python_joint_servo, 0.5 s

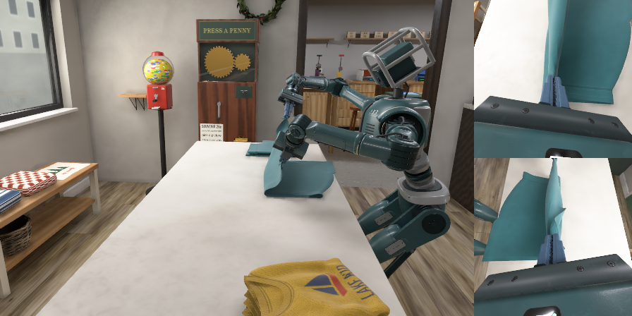R joints 118 47 -102 93 -41 64 -76, 483 -97 1039, 5 69 -72, 88 31 36, 3. L joints 88 84 -79 107 -57 65 -77, 448 309 938, 31 -63 -71, -93 -4 -37, 3. Torso joints 266. Base. Camera 310 1567 1296, 23 -93 -27, -97 -24 0
right.servo_j([2.061, 0.814, -1.788, 1.626, -0.709, 1.120, -1.333])
right.gripper.move(0.003)
left.servo_j([1.527, 1.467, -1.379, 1.859, -0.998, 1.139, -1.352])
left.gripper.move(0.003)
torso.move(0.266)
base.move(0.000, 0.000, 0.000)

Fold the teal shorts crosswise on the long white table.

right.servo_j([1.989, 0.631, -1.741, 1.438, -0.680, 1.164, -1.411])
right.gripper.move(0.001)
left.servo_j([1.513, 1.556, -1.364, 1.840, -0.988, 1.158, -1.371])
left.gripper.move(0.001)
base.move(-0.018, -0.003, -0.081)
